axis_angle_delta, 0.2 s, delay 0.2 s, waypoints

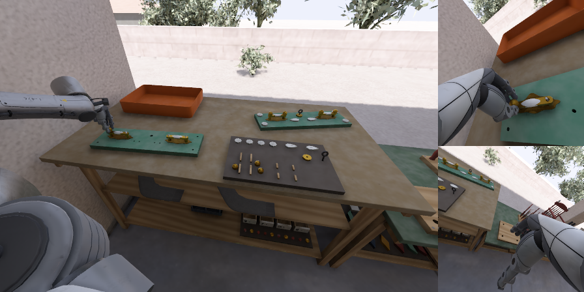R 501 -450 255, 0 0 -100, 100 0 0, 104, tips 9 -10 133, 25 112 135, 7 113 135, -11 113 131. L 449 783 67, -1 1 -100, -71 -70 0, 11, tips 16 -37 134, 27 -65 136, 6 -64 135, -11 -46 60. Base. Head 29 39. Camera 126 44 484, 68 38 -63, 49 -87 0

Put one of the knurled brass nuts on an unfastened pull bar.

right position: 0.0 -0.1 -0.1; rotation: 0.86 -0.08 -0.50 0.1
left position: 0.1 -0.1 0.0; rotation: -0.03 -0.01 -1.00 19.1; gripper: 0.0; thumb: -0.4 -1.2 -0.4; index: -0.3 1.1 -0.3; middle: 0.0 0.5 -0.2; ring: 0.0 0.1 0.1
base: 0.0 0.0 0.0
head: -0.1 0.0
